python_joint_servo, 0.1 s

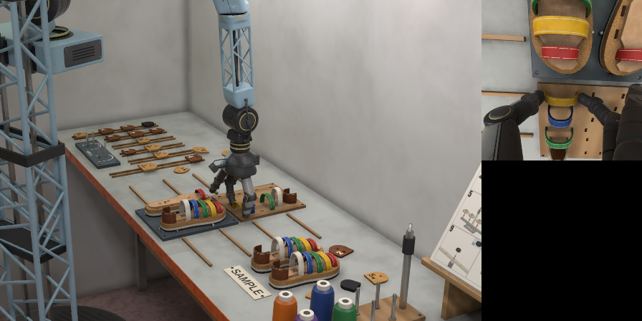R joints 59 71 3 105 -35 5 -88, 369 -464 36, 0 0 -100, 42 91 0, 60, tips 0 -43 176, 30 120 161, 0 40 178, -30 121 160. Torso joints 788. Base. Camera -1354 -1748 1020, 75 56 -36, 60 -80 1
arm.servo_j([1.029, 1.240, 0.051, 1.839, -0.619, 0.083, -1.536])
arm.gripper.move(0.060)
arm.move_thumb(0.000, -0.043, 0.176)
arm.move_index(0.030, 0.120, 0.161)
arm.move_middle(0.000, 0.040, 0.178)
arm.move_ring(-0.030, 0.121, 0.160)
torso.move(0.788)
base.move(0.000, 0.000, 0.000)

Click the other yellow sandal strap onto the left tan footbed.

arm.servo_j([1.032, 1.221, 0.054, 1.854, -0.620, 0.087, -1.536])
arm.gripper.move(0.044)
arm.move_thumb(0.000, -0.027, 0.173)
arm.move_index(0.030, 0.112, 0.167)
arm.move_middle(0.000, 0.015, 0.172)
arm.move_ring(-0.030, 0.113, 0.166)
